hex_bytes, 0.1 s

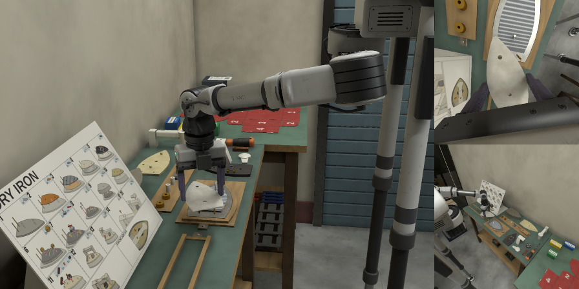R -51 500 993, 0 100 0, 97 1 25, 81. Base. Camera 1399, -1 36 93, 100 3 0

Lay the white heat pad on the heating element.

91A85B7D081080691149E800800800
